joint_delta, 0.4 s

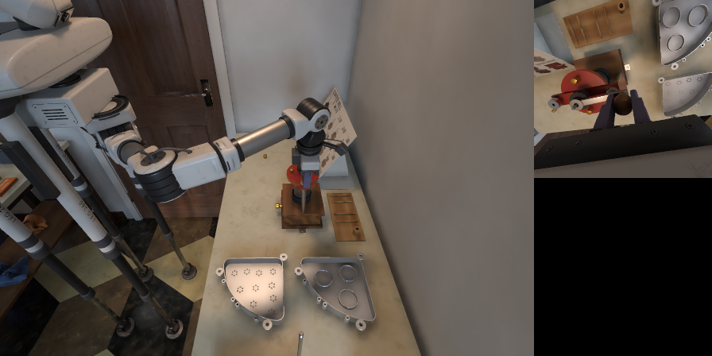R joints 53 100 -85 83 -76 94 31, 803 -92 256, -1 8 -100, 0 -100 -8, 26. Torso joints 668. Base. Camera 720 -667 786, -4 74 -67, 100 1 -5

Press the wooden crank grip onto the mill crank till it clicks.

R501496497503497495501474 B500500500
